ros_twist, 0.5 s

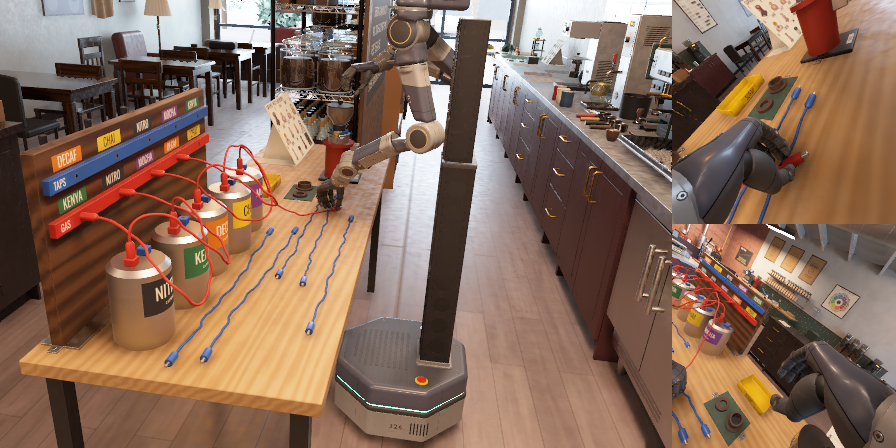R 290 -277 396, 37 30 -88, 78 41 47, 27, tips 16 26 124, 21 67 125, 4 68 126, -13 68 122, -27 70 110. L 297 -4 23, -6 -16 -99, -72 69 -7, 14, tips 16 -35 123, 21 -62 125, 4 -64 125, -12 -64 122, -27 -66 110. Base. Camera 23 1914 734, 13 -92 -37, -99 -15 4

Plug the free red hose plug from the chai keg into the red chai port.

right_twist: {linear: {x: -0.001, y: 0.000, z: 0.000}, angular: {x: 0.00, y: 0.00, z: 0.00}}
right_gripper: {position: 0.027}
right_thumb: {thumb_x: 0.000, thumb_y: 0.000, thumb_z: 0.000}
right_index: {index_x: 0.000, index_y: 0.000, index_z: 0.000}
right_middle: {middle_x: 0.000, middle_y: 0.000, middle_z: 0.000}
right_ring: {ring_x: 0.000, ring_y: 0.000, ring_z: 0.000}
right_little: {little_x: 0.000, little_y: 0.000, little_z: 0.000}
left_twist: {linear: {x: -0.015, y: 0.014, z: -0.021}, angular: {x: 0.00, y: 0.00, z: 0.00}}
left_gripper: {position: 0.000}
left_thumb: {thumb_x: 0.000, thumb_y: -0.004, thumb_z: 0.000}
left_index: {index_x: 0.000, index_y: 0.004, index_z: 0.000}
left_middle: {middle_x: 0.000, middle_y: 0.003, middle_z: 0.000}
left_ring: {ring_x: 0.000, ring_y: 0.012, ring_z: 0.000}
left_little: {little_x: 0.000, little_y: 0.013, little_z: 0.000}
cmd_vel: {linear: {x: 0.000, y: 0.000}, angular: {z: 0.000}}
